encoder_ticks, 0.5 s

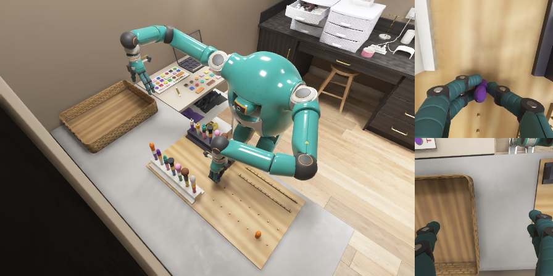R joints 77 105 -34 99 108 -107 -68, 416 -460 266, 0 0 -100, 0 100 0, 126, tips 0 -75 146, 12 74 147, -12 74 147. L joints 97 53 -72 107 -94 87 -105, 468 99 53, 0 0 -100, -100 0 0, 6, tips 0 12 144, 12 -11 146, -12 -12 146. Torso joints 418. Base. Camera 881 430 955, -47 -45 -76, -67 74 -2
2925,3242,1665,3169,3277,830,1280,126,0,-75,146,12,74,147,-12,74,147,3156,2648,1233,3263,980,3041,855,6,0,12,144,12,-11,146,-12,-12,146,418,0,0,2048

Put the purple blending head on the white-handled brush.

2923,3241,1664,3169,3276,832,1279,126,0,-75,146,12,74,147,-12,74,147,3274,2584,1287,3277,1079,3128,965,0,0,-10,133,12,7,138,-12,5,139,419,0,0,2048
